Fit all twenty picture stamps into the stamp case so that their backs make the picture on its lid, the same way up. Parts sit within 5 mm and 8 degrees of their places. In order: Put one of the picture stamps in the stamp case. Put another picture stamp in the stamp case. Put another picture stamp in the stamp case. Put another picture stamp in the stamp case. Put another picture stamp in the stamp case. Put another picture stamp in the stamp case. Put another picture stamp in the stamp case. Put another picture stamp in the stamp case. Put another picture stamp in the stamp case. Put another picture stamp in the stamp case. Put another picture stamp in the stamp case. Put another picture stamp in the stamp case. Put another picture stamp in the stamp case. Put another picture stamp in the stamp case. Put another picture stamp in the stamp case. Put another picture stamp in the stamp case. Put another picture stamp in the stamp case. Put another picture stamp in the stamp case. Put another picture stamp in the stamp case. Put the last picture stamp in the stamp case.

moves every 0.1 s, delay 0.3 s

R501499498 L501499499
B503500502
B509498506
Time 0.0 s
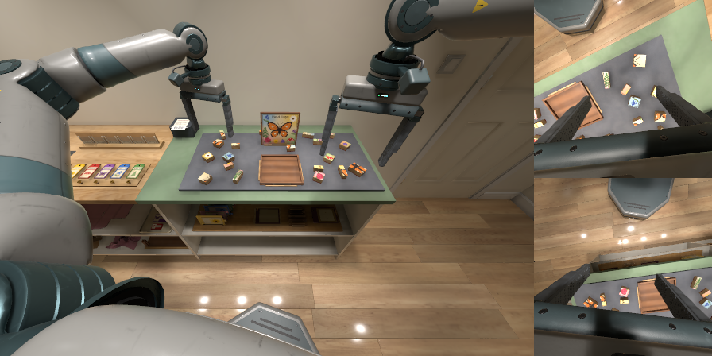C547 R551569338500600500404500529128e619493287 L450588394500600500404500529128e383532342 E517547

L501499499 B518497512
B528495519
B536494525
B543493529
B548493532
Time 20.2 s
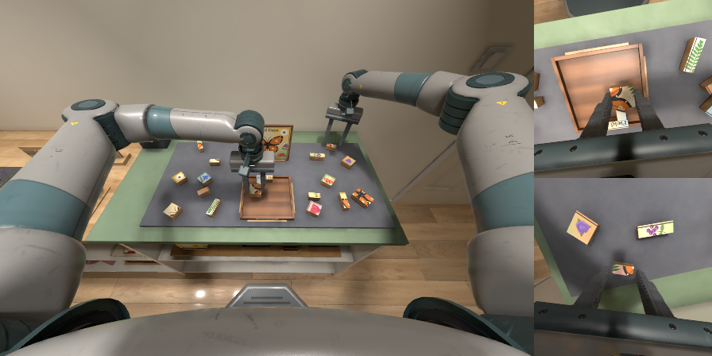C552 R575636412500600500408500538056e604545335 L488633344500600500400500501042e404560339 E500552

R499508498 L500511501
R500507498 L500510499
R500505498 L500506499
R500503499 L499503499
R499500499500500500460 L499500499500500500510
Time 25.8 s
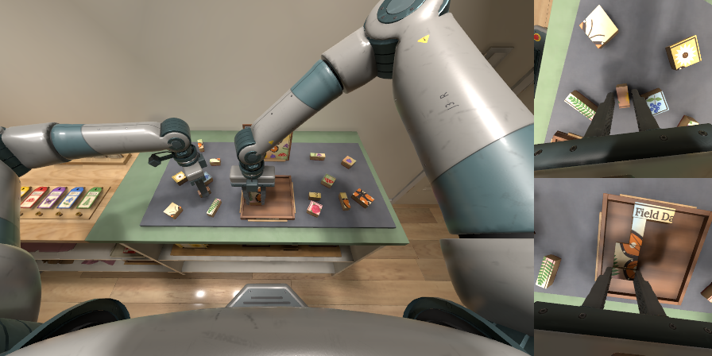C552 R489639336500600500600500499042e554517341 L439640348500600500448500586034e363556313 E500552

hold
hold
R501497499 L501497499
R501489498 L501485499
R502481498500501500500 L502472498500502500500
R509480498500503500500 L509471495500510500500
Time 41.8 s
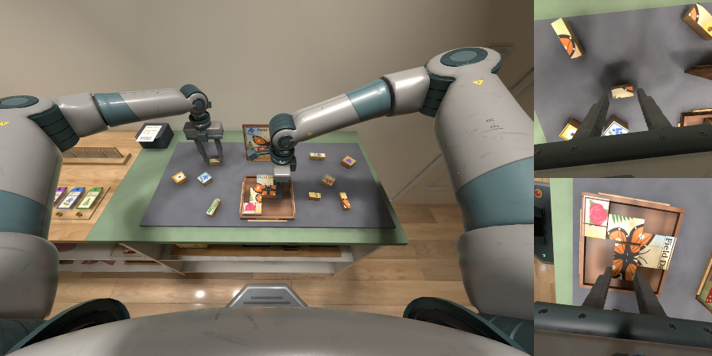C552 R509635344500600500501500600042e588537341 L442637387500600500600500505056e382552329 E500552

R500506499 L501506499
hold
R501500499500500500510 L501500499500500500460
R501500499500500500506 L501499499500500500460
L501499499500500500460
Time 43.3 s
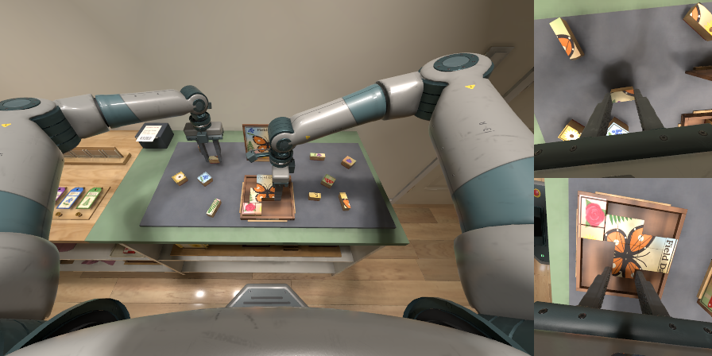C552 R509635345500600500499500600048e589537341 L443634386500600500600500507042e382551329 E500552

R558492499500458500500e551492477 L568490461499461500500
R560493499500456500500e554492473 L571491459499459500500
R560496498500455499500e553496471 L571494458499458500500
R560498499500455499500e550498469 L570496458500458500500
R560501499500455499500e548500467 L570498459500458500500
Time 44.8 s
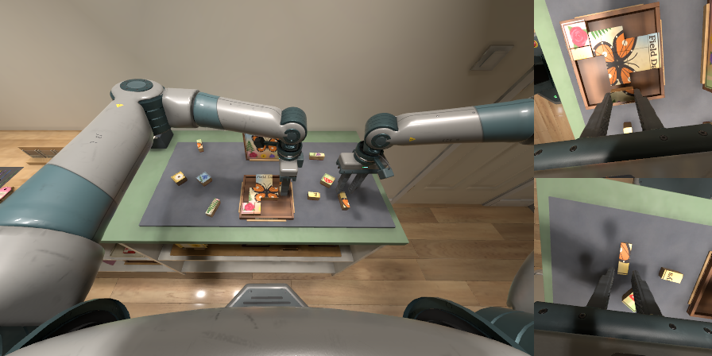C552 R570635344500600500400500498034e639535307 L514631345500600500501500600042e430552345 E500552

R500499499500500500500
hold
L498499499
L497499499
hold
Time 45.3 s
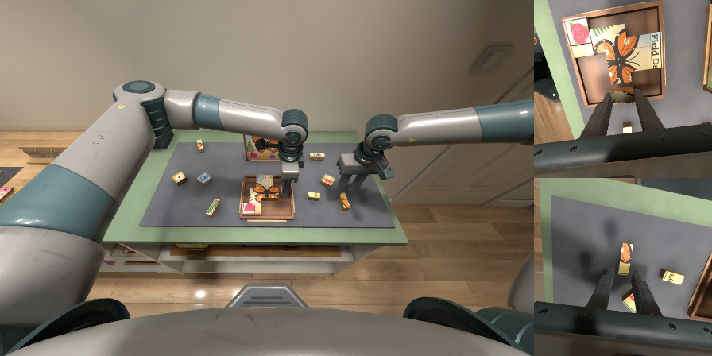C552 R570635344500600500400500498034e639535307 L515631345500600500501500600042e431552345 E500552

hold
hold
R499502499 L499506499
R498506499 L499512499
R498509499 L498514499
R498510499 L497511499
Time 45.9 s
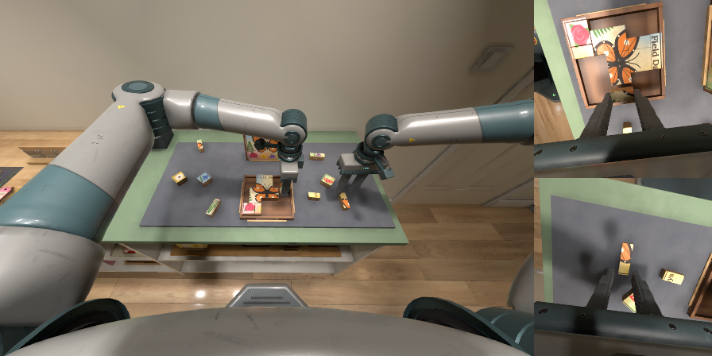C552 R570635344500600500400500498034e639535307 L514631345500600500501500600042e430552345 E500552

R499509499 L496510499
R499508499 L497511499
R499507499 L498510499
R498506499 L499507499
L500503499
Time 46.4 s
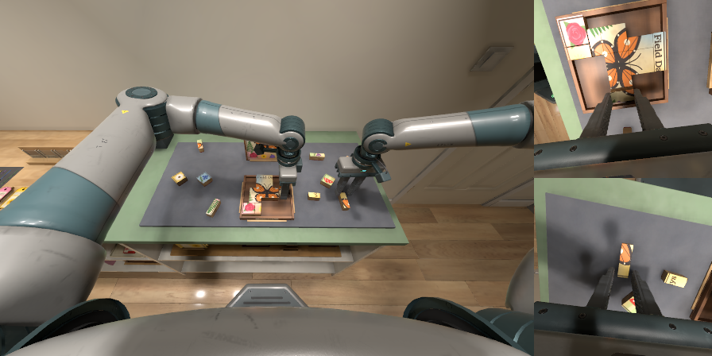C552 R570639344500600500400500498034e639537308 L513637345500600500501500600042e430556345 E500552

R499500499500500500466 L500501499500500500510
L500499499500500500506
L499499499
R499499500
R499497500 L499497499
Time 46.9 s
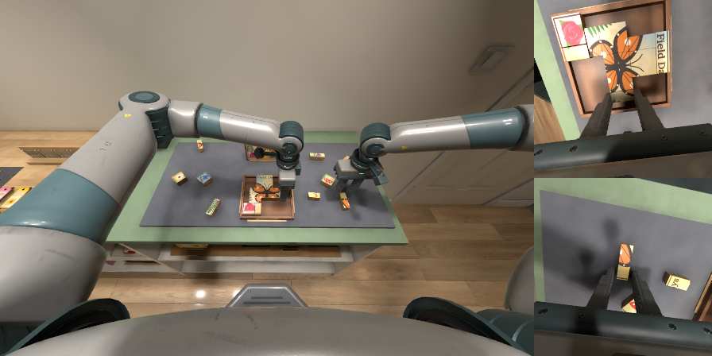C552 R570641344500600500400500498020e639538309 L514640345500600500501500600051e430557345 E500552

R499485499 L499489499
R498472499 L497481499
R494471499500504500500 L486481500500499500500
R489480500500509500500e493488506 L470487500500497500500
R481489502500517500500 L448493504500495500500
R475491505500522500500 L432495508500493500530
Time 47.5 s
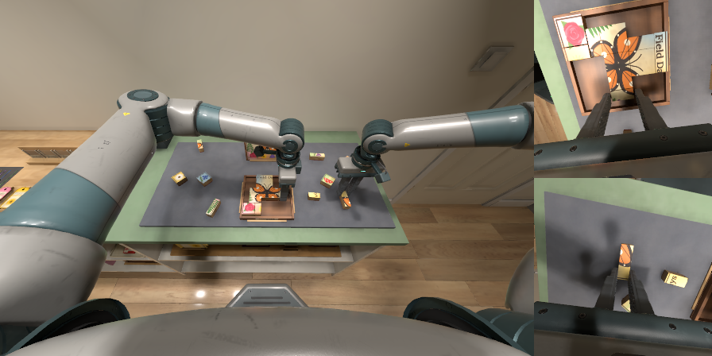C552 R570636344500600500400500498020e639535307 L513636345500600500501500600048e428554345 E500552

R471491505500525500500 L423495513500491500500e428494482
R470492504500526500500 L422495517499490500500e430493478
R471493504500526500500 L424495524499489500500e434492475
R471495504500526500500 L426495530500489501500
R471495504500526501500 L430496539500488501500
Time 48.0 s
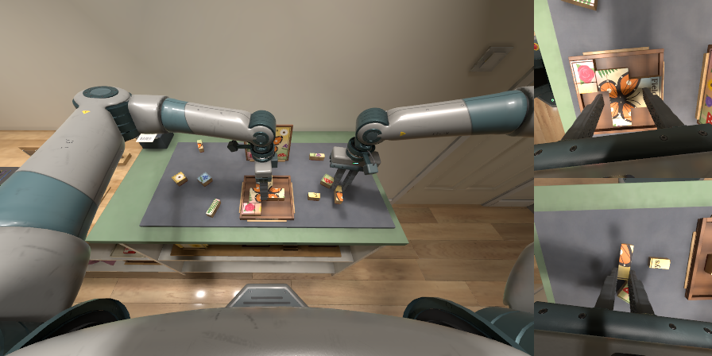C552 R561631346500600500403500526020e632532314 L489633348500600500491500600078e402552339 E500552

R471496504500526501500 L435496546500487501500
R472497504500526500500e474496519 L443497555500486500500
R471498504500526500500e474498519 L452497562500485500500
R471498505501527500500e474498518 L464498569501485501500
R471499505501527501500e474501517 L477498574501484501500
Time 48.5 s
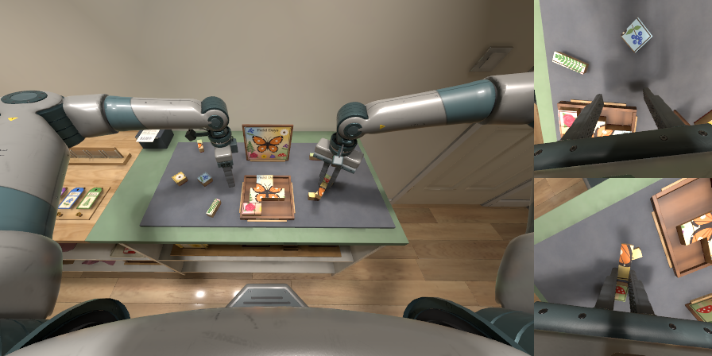C552 R549629348500600500421500561020e623531323 L458631365500600499474501596078e381550329 E500552

R472500504500526501500 L495499576501482501500
R472501504500526501500 L511500576501481501500e563505531
R472502504500526500500 L532503568501481501500e579507533
R472502504500526500500 L549503559502481501500
R472503504500526500500 L565505541502482501500
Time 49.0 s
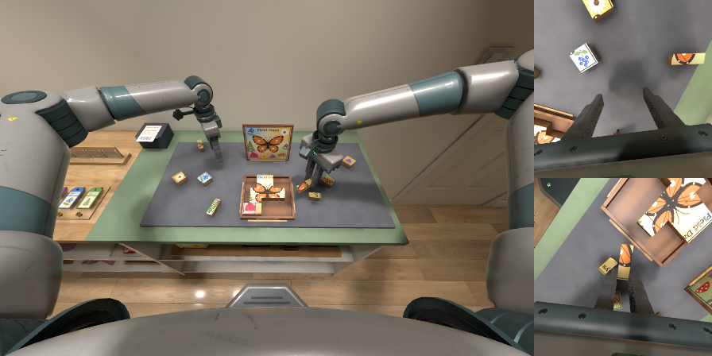C552 R536629351500600500451500587020e612531330 L447631396500600498451502587078e393551335 E500552

R473504504501526501500 L573505525502483501500
R476504503501522501500 L568506509502486501500
R481504502501517501500 L555505500502490500500
R489502501500510500500 L532502497502494500500
R494501500 L515500497
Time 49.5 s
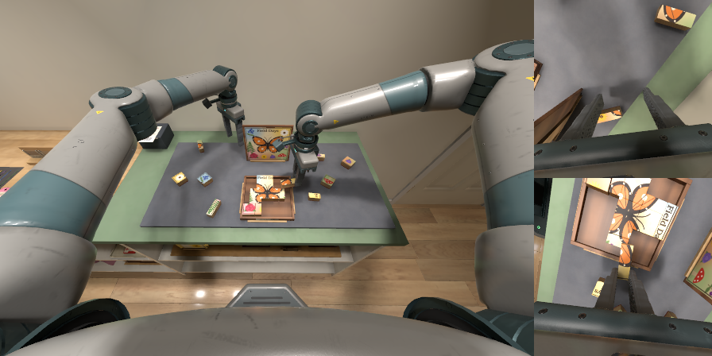C552 R524631353500600500489500599020e600533336 L469634416500600498429501571078e428555344 E500552

hold
hold
hold
hold
hold
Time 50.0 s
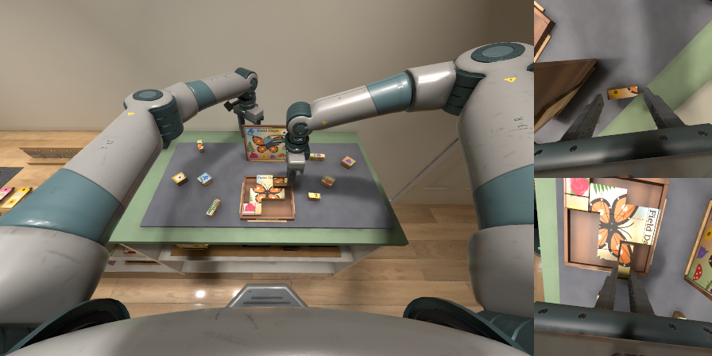C552 R520632354500600500501500600020e598533337 L480635416500600500424500565078e434556345 E500552

L499499498
R499499498
hold
L500499498
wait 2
R500506499500501500500 L500501498
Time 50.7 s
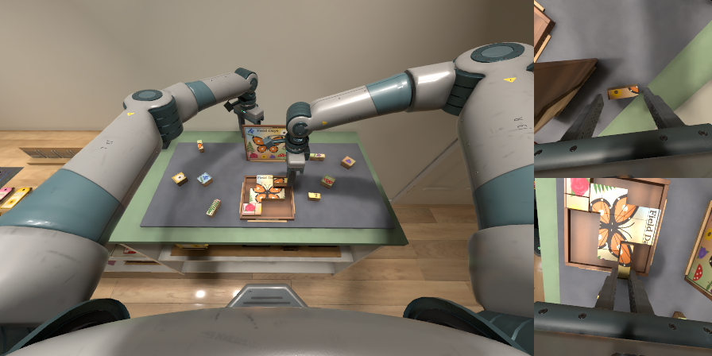C552 R520632353500600500501500600020e597533337 L480635416500600500424500565078e433556345 E500552

R500512499 L500504498
R498514498 L499506498
R496511497501501500500 L499507498e507503501
R496510497e492505503 L499506498
R497511497e493507503 L499505497
R499509498500500500500 L500504498
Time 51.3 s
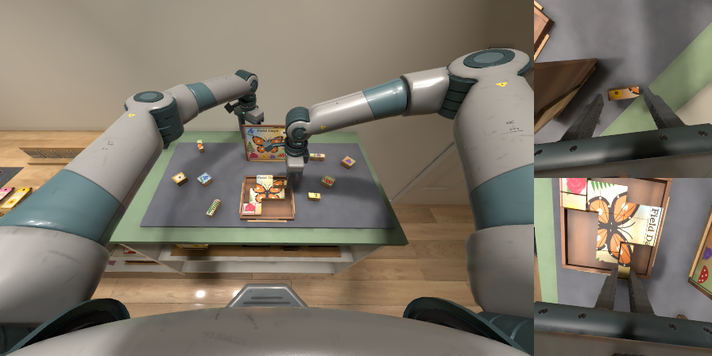C552 R519636353500600500502500600020e597536338 L480637416500600500424500565078e434557345 E500552

R501507499 L499504498
L500503498
R501501499500500500510 L500501498500500500460
R500499499500500500506 L499499498500500500460
L499499498500500500460
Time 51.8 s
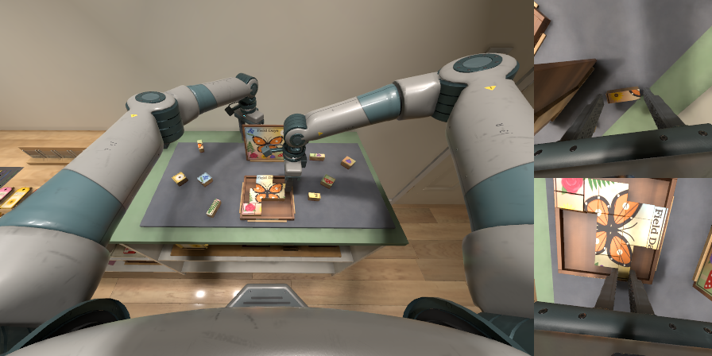C552 R519640353500600500502500600020e596538338 L480640416500600500424500565078e434558345 E500552

L499499498500500500490
R500497499 L500497500500500500490
R500489499 L500484505500500500490
R500481499500501500500 L498471511
R502481498500505500500 L488467511500503500500
R505486496500511500500 L477472504500507500500
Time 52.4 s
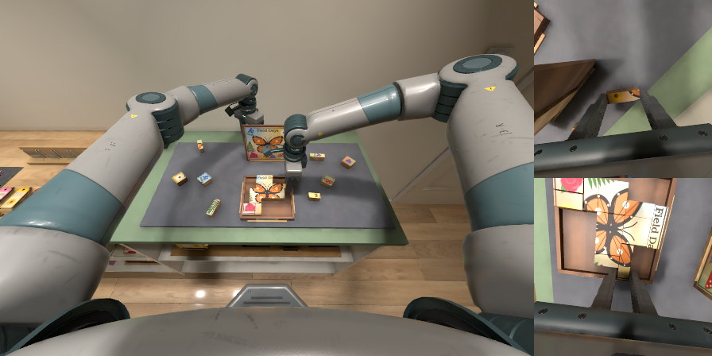C552 R519640353500600500502500600026e596538338 L480640416500600500424500565064e435557345 E500552

R508491496500516500500 L465478491501511500500
R509493495500520499500 L459481477500514500500
R511494494500523499530 L459483463500516500500e429487489
R512494493500525500500e509496495 L466485450499517499500e429487486
R513495493500526500500 L475488439499516500500e434489481
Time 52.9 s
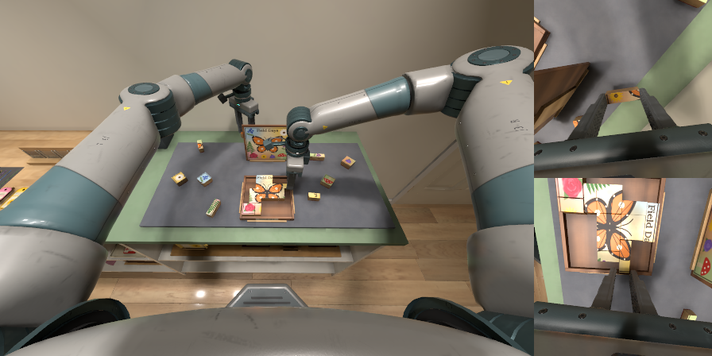C552 R521634352500600500516500599026e599534337 L472628418499600500430499572064e424551344 E500552

R514495494500528500500 L484490429499515500500e442491480
R515496493500529500500 L491493424498515500500e449495479
R516497493500530500500 L497496421498515500500e457496480
R516498493500530500500 L504497420498515500500e468498484
R516500493500530500500 L511500420498514500500e478500488
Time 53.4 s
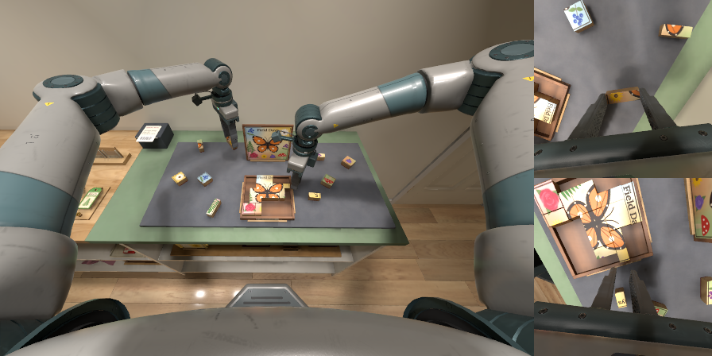C552 R527631350500600500552500585040e605532334 L460622395499600502449498586064e395545336 E500552

R516500493500530500500 L518501421498514500500e487502493
R516501493500530500500 L525503424499514500500e498502499
R516501493500530500500 L532504427499514500500e510503506
R516503493500530500500e509504494 L541507432499515500500e526506514
R515503493500530500500e513503493 L549508439498515500500e540508522
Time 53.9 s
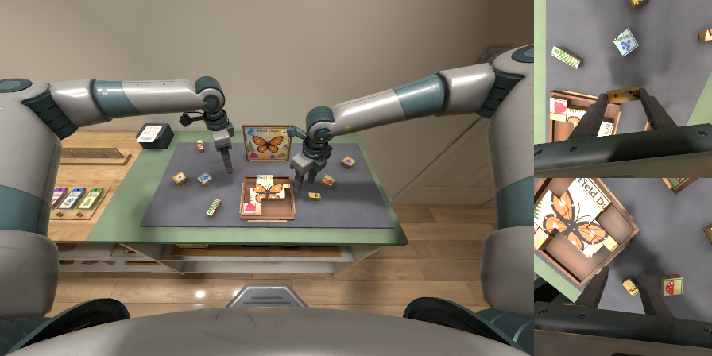C552 R534632347500600500585500553056e612532331 L463622361500600501469499595064e384545331 E500552

R515504493500530500500e512504493 L559511449499515500500e555511525
R515506493500529500500 L562514461499514500500e563512525
R513506494500525500500 L557514475499512500500
R510505494500519500500 L544512486499509499500
R505504496500511499500 L525508494500505499500
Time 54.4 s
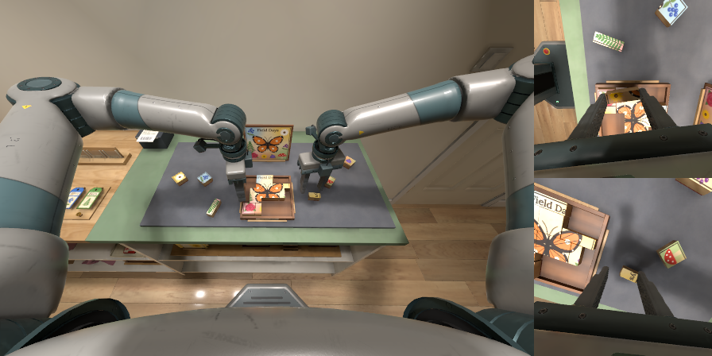C552 R540633345500600500599500510056e618533327 L483626335499600500491500600064e402547339 E500552

L510503498
hold
L499499499
hold
L500501499
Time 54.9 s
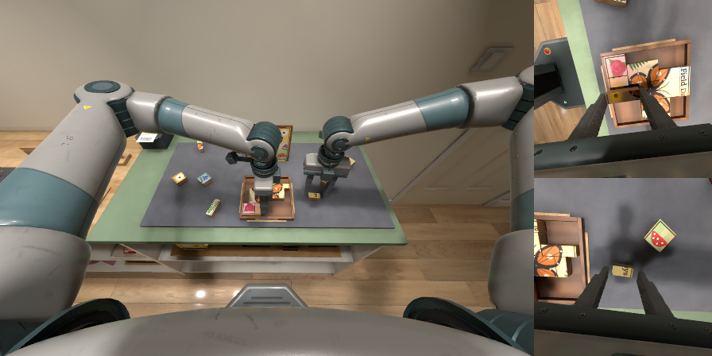C552 R543636343500600500599500489056e619535326 L497630330499600500501500600064e414551343 E500552

R500501499 L500507499
R499503499500500501500 L499513500
R499506499 L497513502
R499506499 L496510504
R499506499501499500500 L497507503
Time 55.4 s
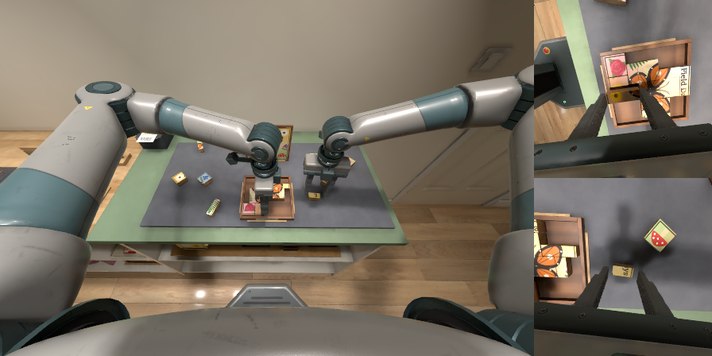C552 R544636343500600500599499489056e619535326 L497632330500600500501500600064e414552343 E500552

R499506499 L498507500
R499506499 L499506499
R500505499500500500500 L499505498
hold
R499500499500500500460 L500501499500500499510
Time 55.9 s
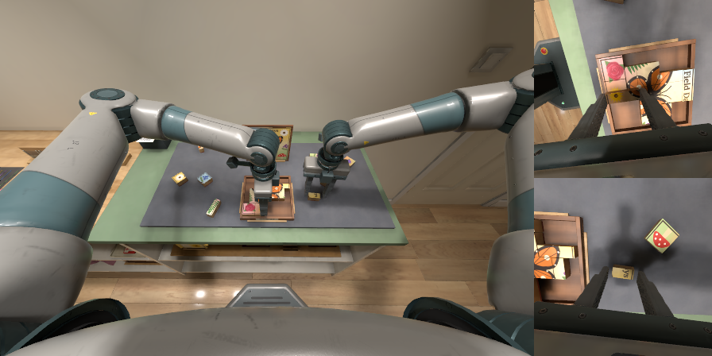C552 R543639343500600500599500490056e619537326 L496636332500600500501500600064e414555342 E500552

R499499499500500500460 L500499499500500499506
R499499499500500500460
R499499499500500500490
R500495499500500500490 L499497499
R500483499500500500490 L499489499
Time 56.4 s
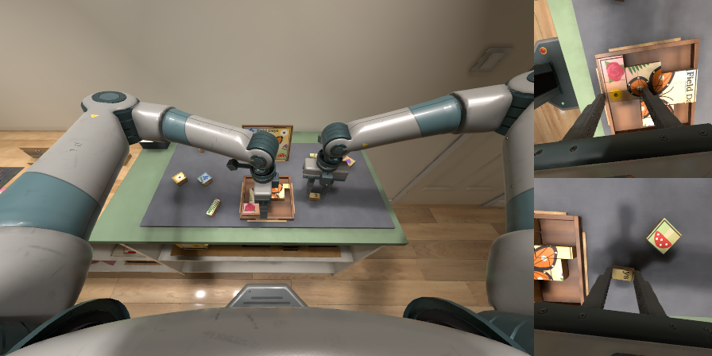C552 R543640343500600500599500489042e619538326 L496638331500600500501500600070e413556342 E500552

R498471500500498500500 L497481499500499500500
R491471503500490500500 L490480499500493500500
R484478507500479499500 L480484498500485500500
R473485513500465499500e472489516 L466489499500474500500
R464488518500454500500e464492520 L454492500500465500464
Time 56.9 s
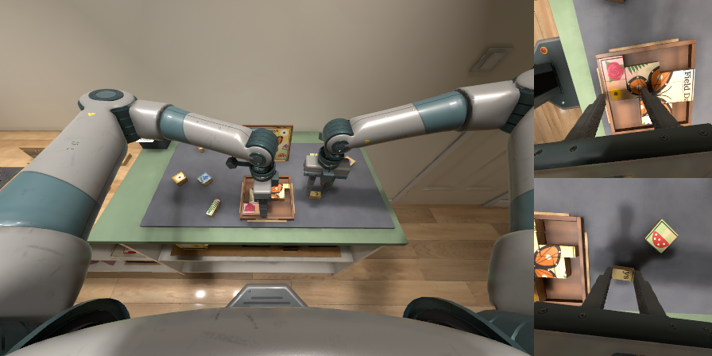C552 R543634343499600500600501491042e620534325 L496634331501600500500500600070e412553342 E500552

R459490520500448500500e462494521 L447495499500460500500
R458491521501445500500e462499520 L445498499500459500500
R459495520501445501500e461503519 L446501498500459501500
R460498520501445501500e460506518 L447505498500458501500
R460502521500445500500 L448508499500458501500
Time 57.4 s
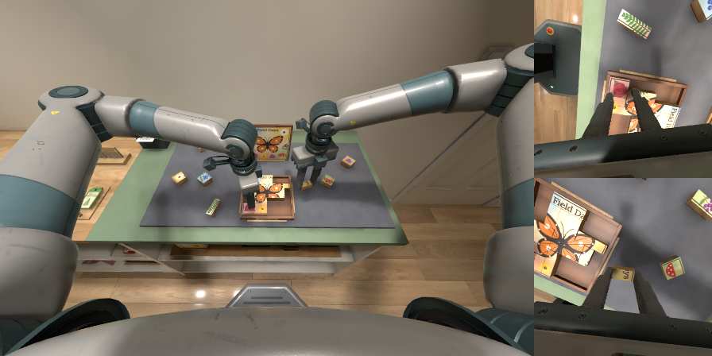C552 R531628350500600499588500548042e606530333 L479629331501600500457500590034e393551335 E500552

R461505520500447500500 L450511499500461500500e454506467
R467507516500455500500 L458511499500468500500
R475507512501466501500 L469510498500476500500
R487505507501480501500 L483506498500486500500
R495502503
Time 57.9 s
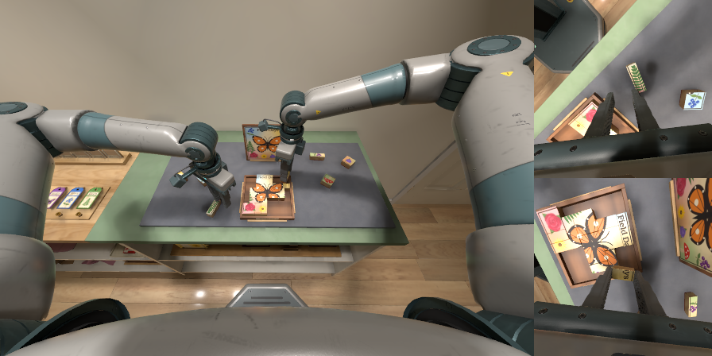C552 R513628359501600499525501597042e589533340 L457632332500600500413500549034e371553321 E500552

hold
R501499499 L501499500500500501500
R501499499500500500500
hold
L501499499
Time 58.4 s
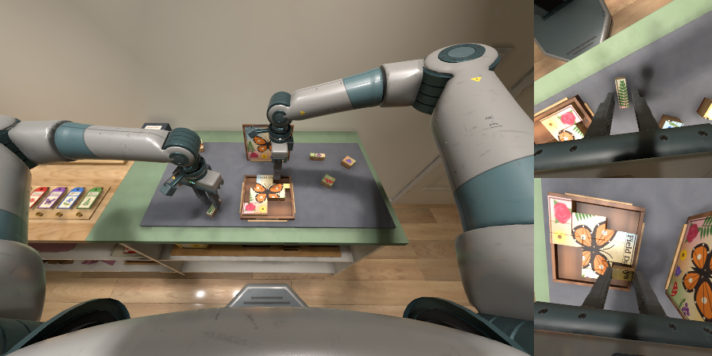C552 R508630362500600500501500600042e586535341 L450635331501600501406500533034e367555318 E500552

hold
hold
L502499499
R502499499
hold
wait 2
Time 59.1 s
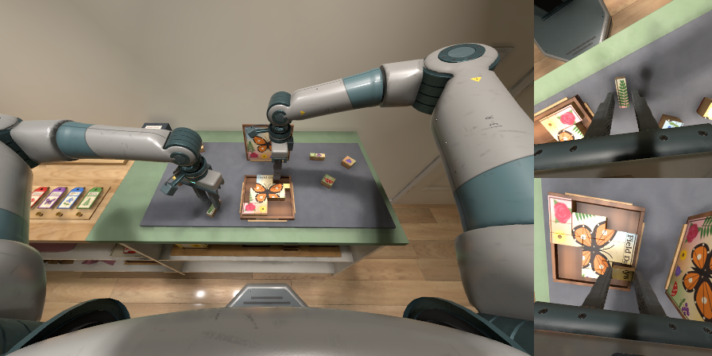C552 R508630362500600500501500600042e586535341 L451635331500600500406500533034e368554318 E500552

R500500499 L501500499
R500507498500499500500 L501502499
R500513498 L501504499
R499514496 L501505499
R498511495 L501506499
R498508495 L501506499
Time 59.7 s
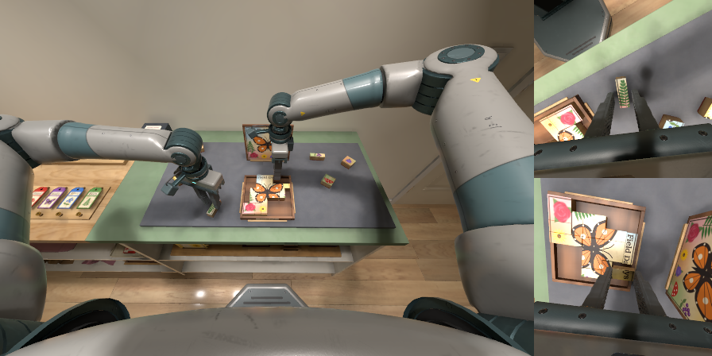C552 R509632362500600500500500600042e586536342 L451635332500600500406500533034e368555319 E500552

R500507497 L501506499
R501506498 L501506499
R501505499 L501505499500500500500
hold
R500501500501500500510 L501500499500500500466
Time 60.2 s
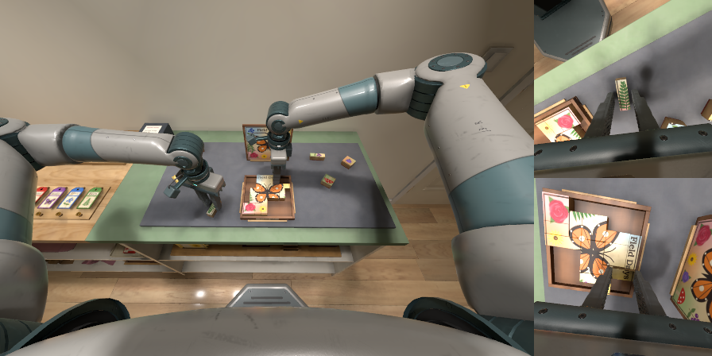C552 R508636361500600500500500600042e585539342 L451638332500600500406500533034e369557319 E500552

R501499500501500500506
R501499499
hold
R501498499 L500497499
R500490499 L500485499
